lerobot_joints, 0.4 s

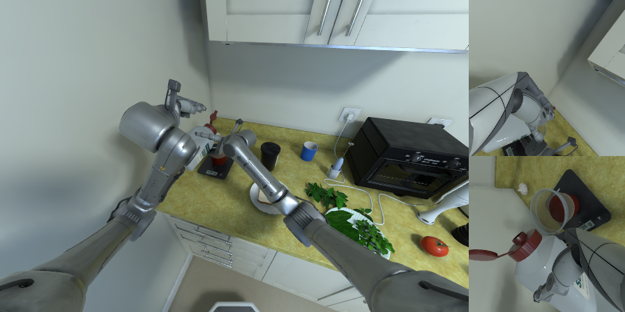R joints 44 5 -30 89 43 -59 144, 734 157 230, 25 96 11, 37 1 -93, 98, tips 10 -3 134, 28 112 133, 8 110 136, -10 111 132. L joints 43 19 -24 137 -4 -102 107, 626 114 437, 67 -62 -39, -70 -71 -8, 0, tips 17 -40 134, 20 -53 135, 7 -47 74, -11 -45 66. Torso joints 858. Base. Head 0 41. Camera 142 2 654, 75 0 -66, 0 -100 0
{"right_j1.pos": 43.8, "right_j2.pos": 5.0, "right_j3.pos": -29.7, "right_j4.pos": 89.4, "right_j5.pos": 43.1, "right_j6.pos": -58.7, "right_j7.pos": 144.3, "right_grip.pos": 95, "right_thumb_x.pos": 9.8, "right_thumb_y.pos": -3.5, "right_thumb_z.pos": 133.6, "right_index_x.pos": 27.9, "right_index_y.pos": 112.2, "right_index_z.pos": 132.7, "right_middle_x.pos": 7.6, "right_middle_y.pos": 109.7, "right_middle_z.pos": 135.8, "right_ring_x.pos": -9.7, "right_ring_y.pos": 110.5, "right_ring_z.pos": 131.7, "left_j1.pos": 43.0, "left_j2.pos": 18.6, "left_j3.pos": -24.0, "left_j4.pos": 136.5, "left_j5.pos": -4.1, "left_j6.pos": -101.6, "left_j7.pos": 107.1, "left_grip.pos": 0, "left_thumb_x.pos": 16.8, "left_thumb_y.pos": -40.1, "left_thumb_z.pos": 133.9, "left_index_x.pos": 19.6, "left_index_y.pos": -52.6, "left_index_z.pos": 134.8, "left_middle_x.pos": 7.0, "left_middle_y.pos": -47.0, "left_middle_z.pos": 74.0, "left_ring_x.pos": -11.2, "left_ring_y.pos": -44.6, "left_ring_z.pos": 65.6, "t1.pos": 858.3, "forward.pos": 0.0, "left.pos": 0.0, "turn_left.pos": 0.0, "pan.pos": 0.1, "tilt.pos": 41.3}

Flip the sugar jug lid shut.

{"right_j1.pos": 44.0, "right_j2.pos": 4.8, "right_j3.pos": -28.3, "right_j4.pos": 88.9, "right_j5.pos": 45.6, "right_j6.pos": -59.3, "right_j7.pos": 145.1, "right_grip.pos": 80, "right_thumb_x.pos": 0.9, "right_thumb_y.pos": 30.2, "right_thumb_z.pos": 134.4, "right_index_x.pos": 23.7, "right_index_y.pos": 93.3, "right_index_z.pos": 136.6, "right_middle_x.pos": 8.5, "right_middle_y.pos": 94.8, "right_middle_z.pos": 136.2, "right_ring_x.pos": -9.8, "right_ring_y.pos": 104.1, "right_ring_z.pos": 133.0, "left_j1.pos": 42.9, "left_j2.pos": 18.6, "left_j3.pos": -24.1, "left_j4.pos": 136.6, "left_j5.pos": -4.2, "left_j6.pos": -101.7, "left_j7.pos": 107.1, "left_grip.pos": 0, "left_thumb_x.pos": 17.8, "left_thumb_y.pos": -44.1, "left_thumb_z.pos": 131.9, "left_index_x.pos": 19.5, "left_index_y.pos": -54.5, "left_index_z.pos": 134.7, "left_middle_x.pos": 7.0, "left_middle_y.pos": -47.0, "left_middle_z.pos": 74.1, "left_ring_x.pos": -11.2, "left_ring_y.pos": -44.6, "left_ring_z.pos": 65.5, "t1.pos": 858.6, "forward.pos": -0.1, "left.pos": -0.1, "turn_left.pos": 0.0, "pan.pos": 0.1, "tilt.pos": 41.3}
